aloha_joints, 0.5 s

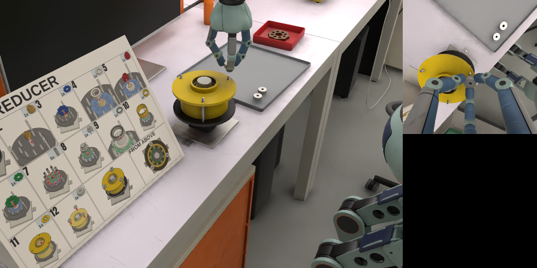R joints -15 21 110 -4 41 -166, 424 119 167, 0 0 -100, -100 -8 0, 18, tips 0 -17 146, 15 8 146, -15 9 146. Torso joints 253. Base. Camera -3 918 657, 42 -67 -61, -85 -53 0
[-0.268, 0.358, 1.922, -0.070, 0.710, -2.900, 0.13, 0.000, -0.017, 0.146, 0.015, 0.008, 0.146, -0.015, 0.009, 0.146, 0.253, 0.000, 0.000, 0.000]

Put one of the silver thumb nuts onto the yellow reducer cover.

[-0.267, 0.400, 1.932, -0.075, 0.659, -2.894, 0.03, 0.000, -0.007, 0.141, 0.002, 0.001, 0.139, -0.002, 0.001, 0.139, 0.253, 0.000, 0.000, 0.000]
